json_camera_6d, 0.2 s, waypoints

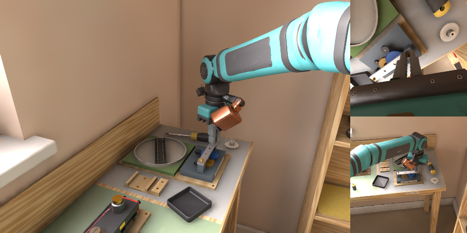R 123 70 853, 1 91 42, 76 -28 59, 8. Camera 494, -1 -91 -42
{"arm": {"position": [0.123, 0.070, 0.853], "rotation": [-0.655, -0.308, 0.690, 0.756, -0.279, 0.592], "gripper": 0.008}}

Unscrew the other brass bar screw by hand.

{"arm": {"position": [0.123, 0.070, 0.853], "rotation": [-0.955, -0.114, 0.274, 0.297, -0.398, 0.868], "gripper": 0.000}}
